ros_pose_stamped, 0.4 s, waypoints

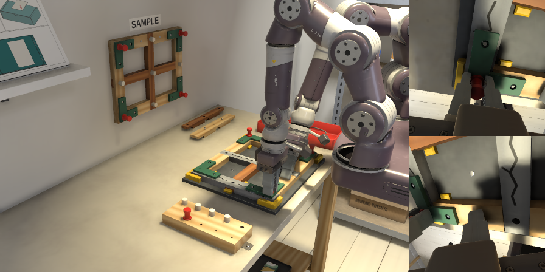R 282 74 35, 1 45 -89, 0 -89 -45, 0. L 281 188 42, -2 0 -100, 0 -100 0, 19. Base. Camera -126 1135 647, 51 -76 -40, -83 -56 2
right_pose: {position: {x: 0.2823, y: 0.0741, z: 0.0346}, orientation: {x: -0.973, y: 0.001, z: -0.004, w: 0.230}}
right_gripper: {position: 0.0000}
left_pose: {position: {x: 0.2810, y: 0.1875, z: 0.0418}, orientation: {x: -1.000, y: 0.000, z: 0.008, w: 0.000}}
left_gripper: {position: 0.0194}
base: {forward: 0.0000, left: 0.0000, turn_left: 0.000}

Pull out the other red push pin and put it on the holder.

right_pose: {position: {x: 0.2816, y: 0.0735, z: 0.0246}, orientation: {x: -0.975, y: 0.001, z: -0.004, w: 0.224}}
left_pose: {position: {x: 0.2837, y: 0.1884, z: 0.0603}, orientation: {x: -1.000, y: 0.000, z: 0.004, w: 0.000}}
left_gripper: {position: 0.0003}
base: {forward: 0.0002, left: 0.0000, turn_left: 0.000}
